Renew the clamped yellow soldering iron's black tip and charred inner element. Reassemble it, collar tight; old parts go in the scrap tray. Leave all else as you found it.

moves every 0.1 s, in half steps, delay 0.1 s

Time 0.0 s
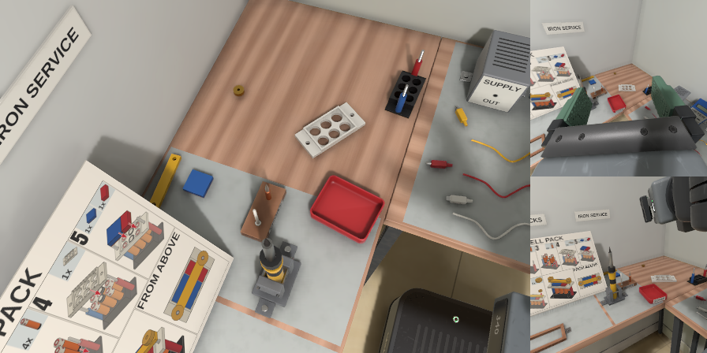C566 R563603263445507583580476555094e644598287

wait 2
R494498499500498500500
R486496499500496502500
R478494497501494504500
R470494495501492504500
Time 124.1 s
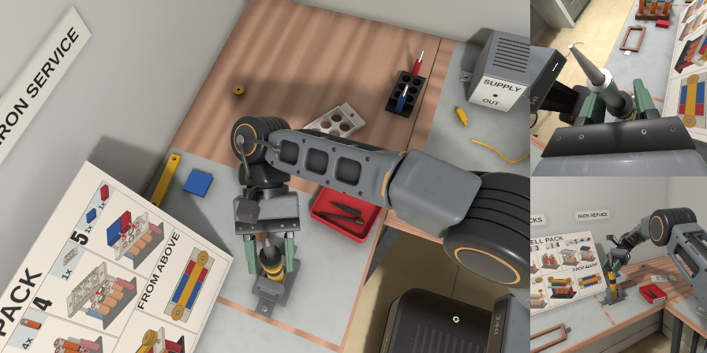C566 R491666285505546411400503496040e556617285

hold
R500500500500502500500
R498500500500514500500
R496500501500530500500
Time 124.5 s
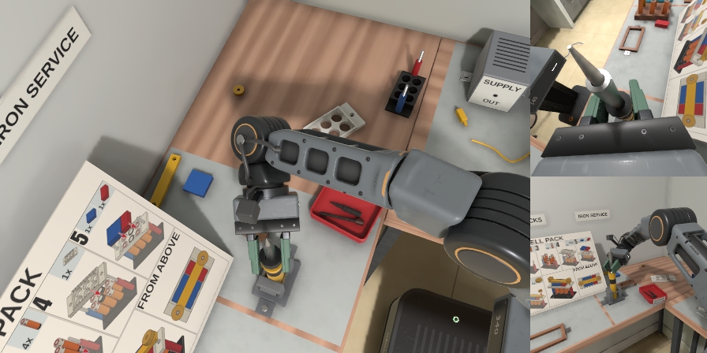C566 R491666285503546411400502498034e556617285

R492502500500550500500
R489502502500566500500
R487502503500580500500
R486502507500586500500
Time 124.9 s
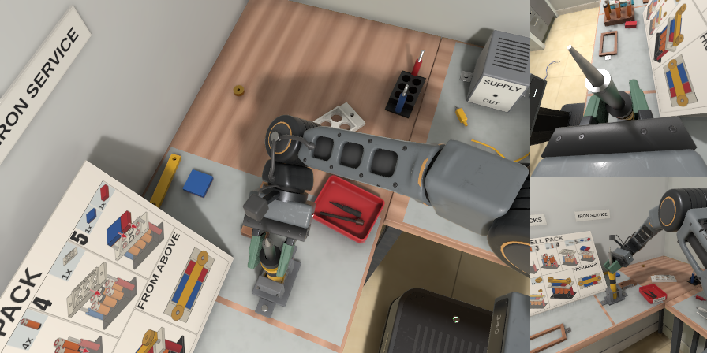C566 R489666285469546417407503536034e564607283

R486502509502590500500
R487502511502590500500
R489502512502592500500
R491502514502590500500
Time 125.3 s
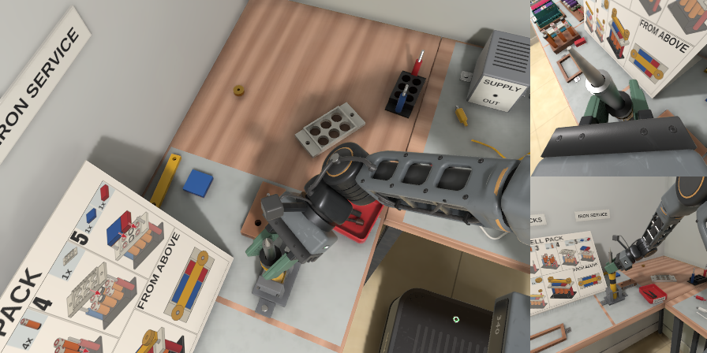C566 R487667287426547452448503585034e577592274

R495502513502580500500
R497502514502570500500
R498502510502554499500
R498502508502538499510
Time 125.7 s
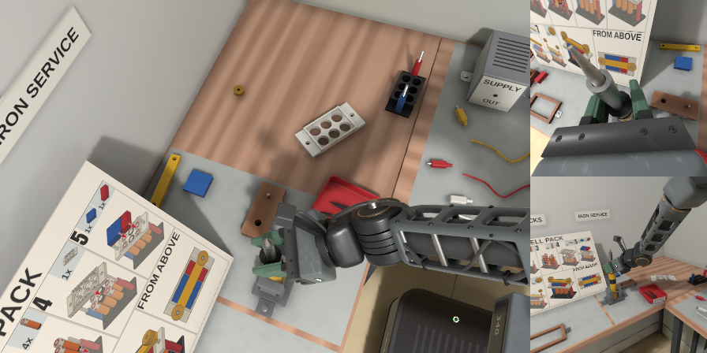C566 R486667290412548499500503600034e585586263

R499502504500524498509
R500502502
R499500498502490500500
R499498496502470500500
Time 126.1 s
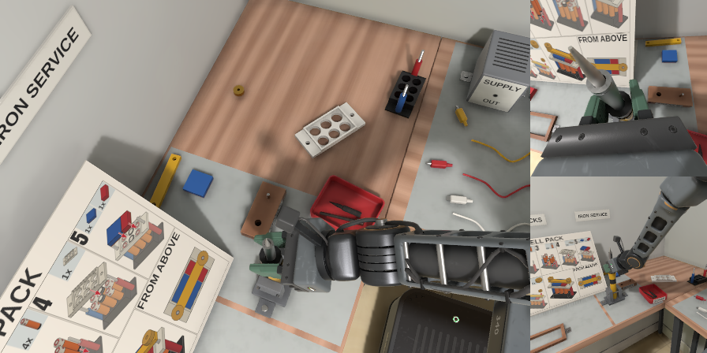C566 R486667291413548511514503599036e586584260

R497498493500452500500
R500500490500442498500
R503500486500430498500
R506500485500410500500
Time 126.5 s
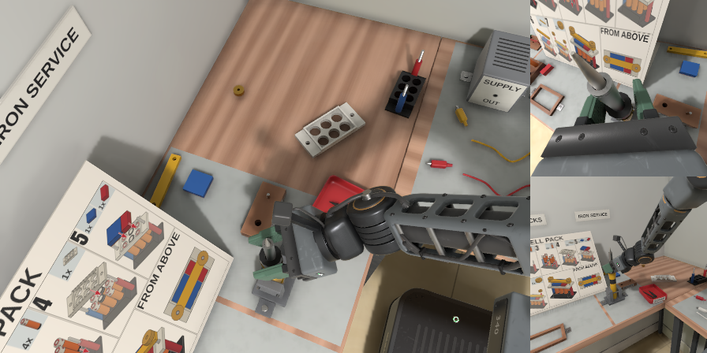C566 R486667289414548481479502598043e584586265

R510502484500394500500
R513504487500388500500
R517502488500390500500
R518500492500398500500
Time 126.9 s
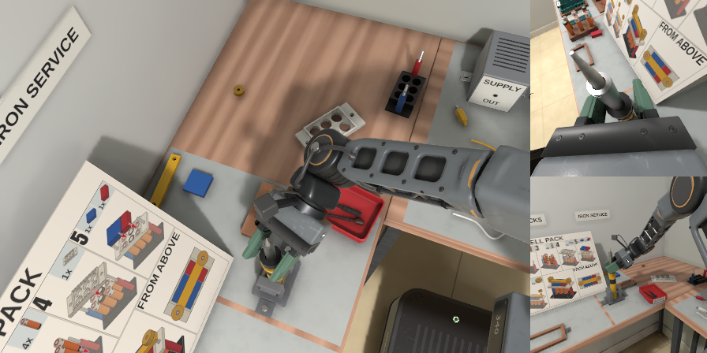C566 R488666286450546427418502558043e573596278

R515500495500412500500
R511500496500434500500
R509500498500454500485
R504498499498474500500
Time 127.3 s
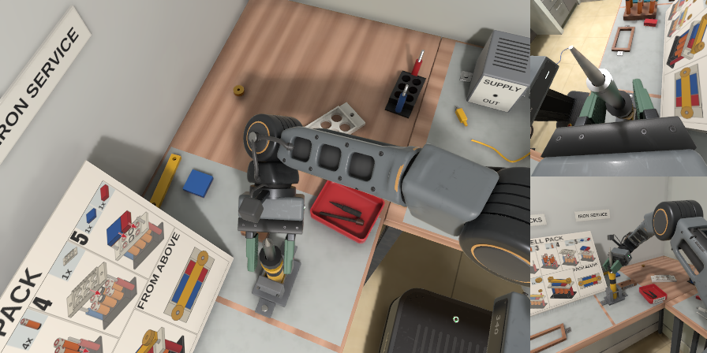C566 R490666285497546411400502504043e559613285

R500500498498494500500
R498502500500512500500
R496502499500530500500
R492502500500550500500
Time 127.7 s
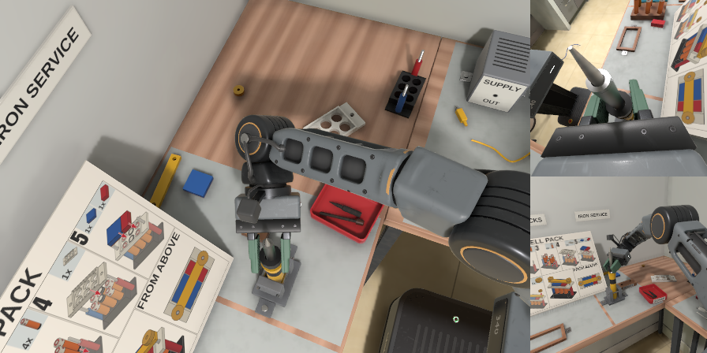C566 R490666285498546411400502503034e557615285

R489502502500568500500
R487502503500582500500
R487502505500590500500
R486502509500592500500
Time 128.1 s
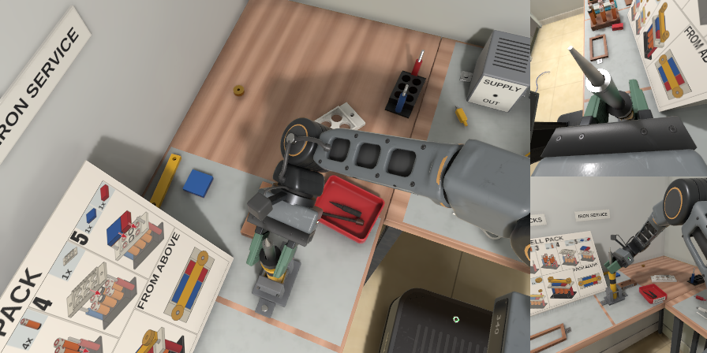C566 R488666286456546423414503551034e567602281

R488502509502592500500
R489502512502592500500
R491502514502590500500
R493502513502580500500
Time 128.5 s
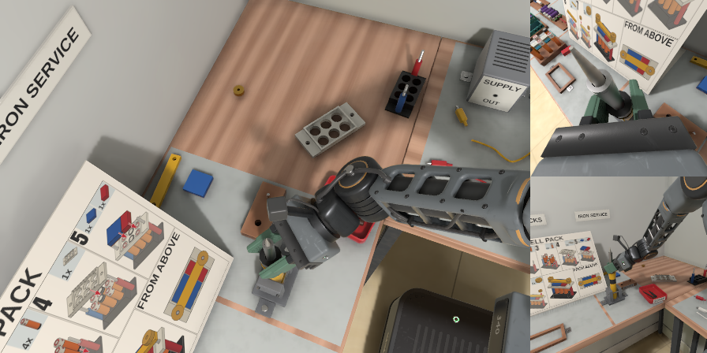C566 R486667288418547466463503593034e580590270

R495502513500570500500
R498502510500554498500
R498504508500538498510
R499504504500522498500
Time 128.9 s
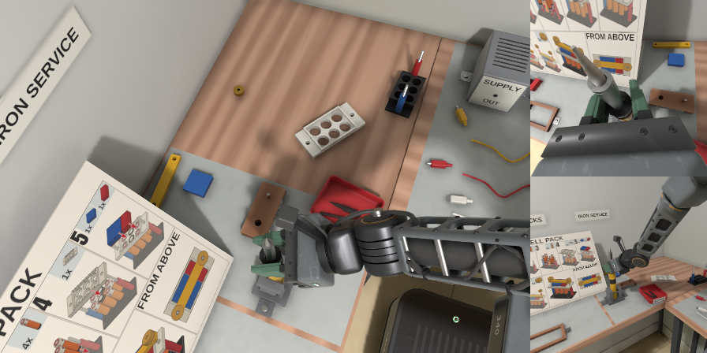C566 R486667290412548506508502600034e586585261

hold
R499502498500490500500
R499498496500470500500
R501498494500452500500
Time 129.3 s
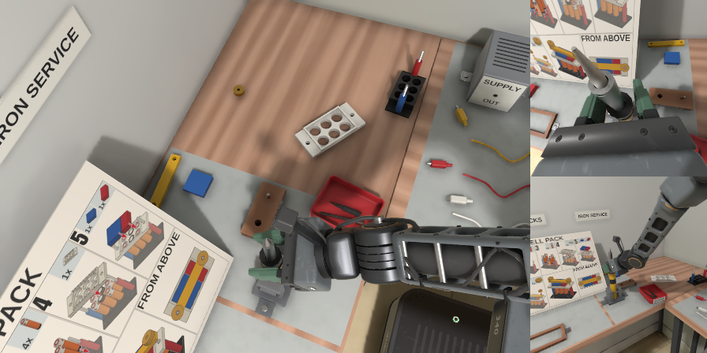C566 R486667290412548506508502600044e586585260

R502500490500440498500
R503500486500428498500
R506500483500410500500
R510502484500394500500
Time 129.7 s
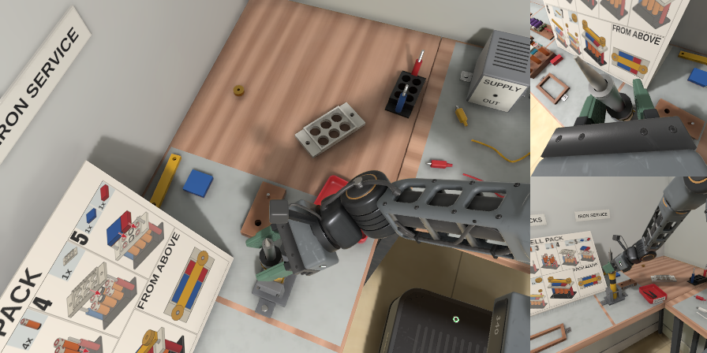C566 R486666288419547466463502593044e582587267

R515504487500388500500
R519502490500390498500
R518502492500398500500
R515500495500414500500
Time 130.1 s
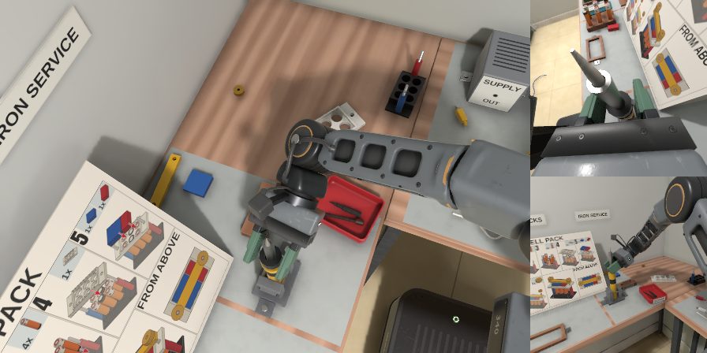C566 R489666286466547419408503540044e569601281

R511500496498436500500
R507498497500458500484
R502500499500476502500
R500500498500490502500
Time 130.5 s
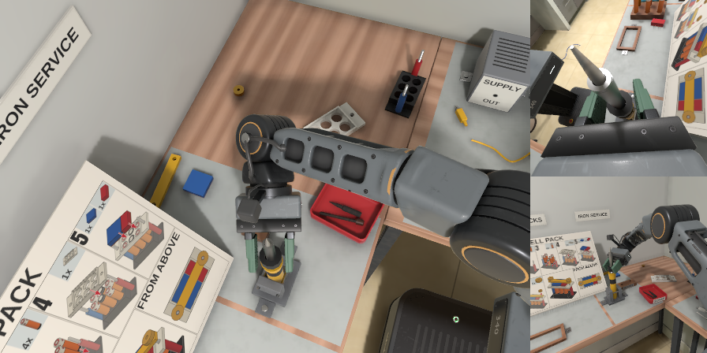C566 R491666285502547411400503499044e557615285

hold
hold
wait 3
R500500500500512500500
R496500499500528500500
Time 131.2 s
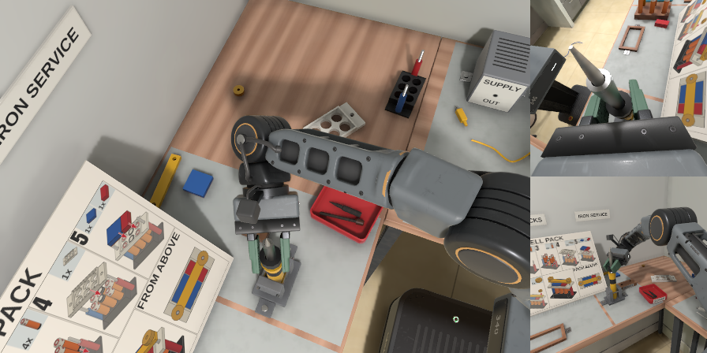C566 R491666285504546411400502497033e556617285

R492500500500548500500
R489500502500564500500
R487500503500578500500
R487500505500586500500
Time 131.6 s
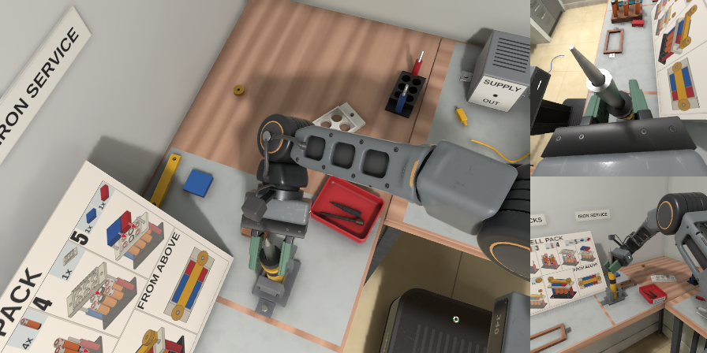C566 R489666285476546415404502528033e564607283

R486500507500590500500
R488500509500590500500
R487500511500592500500
R491500514500590500500
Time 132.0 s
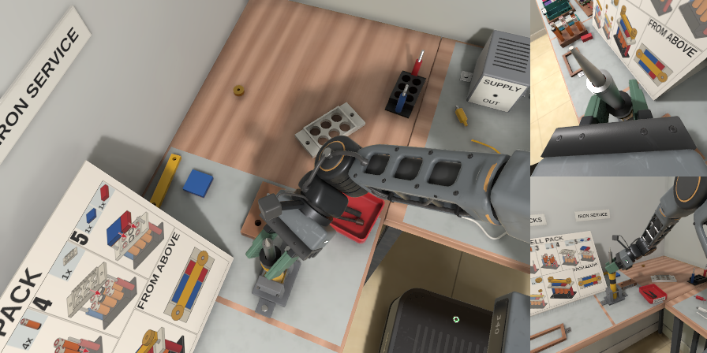C566 R487667287430547446440503580033e577592274

R493500513500582500500
R495500513500570500500
R498500510500554500500
R498500508500540500510
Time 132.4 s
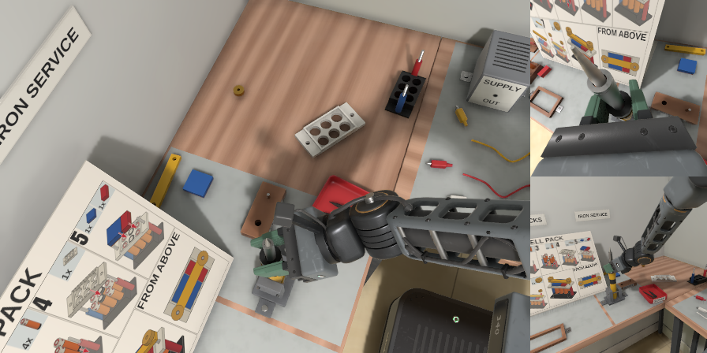C566 R486667290413548494494502600033e585585263

R499500504500526500500
R500500502500512500500
R498500500500492500500
R497500495500472500500
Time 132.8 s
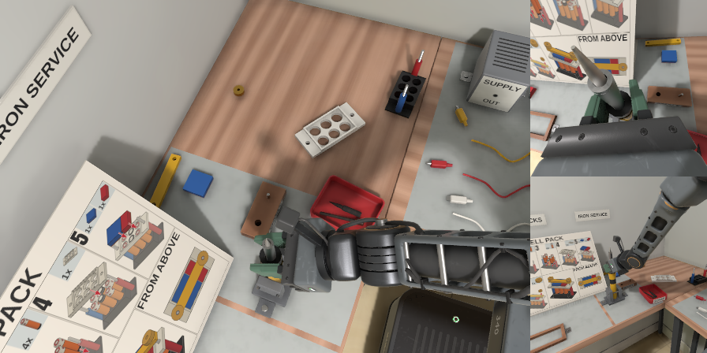C566 R486667291413548512515502599037e586584260

R497498493500454500500
R500500490500442500500
R503500486500432500500
R504500484500414500500
